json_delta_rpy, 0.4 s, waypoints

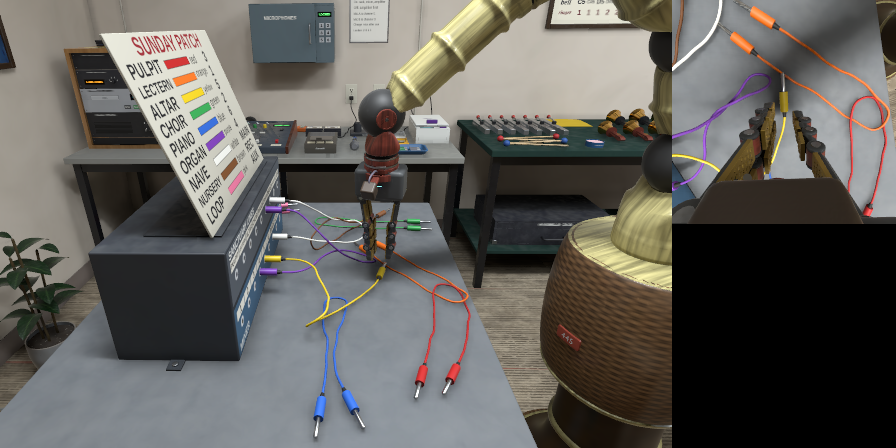R 577 -166 76, -5 -6 -100, -81 58 1, 23. Base. Camera 894 553 494, -27 -87 -42, -95 30 -1

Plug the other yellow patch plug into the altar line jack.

{"arm": {"position": {"x": -0.4, "y": 1.5, "z": -54.0}, "rotation": {"roll": -0.3, "pitch": 0.4, "yaw": 0.0}}}
